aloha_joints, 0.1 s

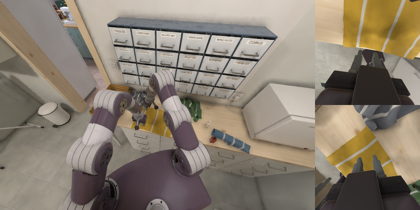R joints -4 62 -12 99 -161 -19 134, 563 -134 100, 21 12 -97, 53 -85 1, 32. L joints -33 45 14 95 1 22 -1, 428 -47 93, 6 -5 -100, -55 -83 0, 32. Torso joints 808. Base. Head -20 52. Camera 15 -27 828, 58 -21 -78, -34 -94 0
[-0.569, 0.790, 0.245, 1.650, 0.013, 0.377, -0.025, 0.34, -0.062, 1.079, -0.205, 1.726, -2.803, -0.334, 2.334, 0.34, 0.808, 0.000, 0.000, 0.000, -0.352, 0.899]

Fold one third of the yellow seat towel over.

[-0.577, 0.801, 0.263, 1.654, -0.005, 0.320, -0.001, 0.34, -0.062, 1.078, -0.204, 1.728, -2.801, -0.332, 2.332, 0.34, 0.808, 0.000, 0.000, 0.000, -0.351, 0.899]
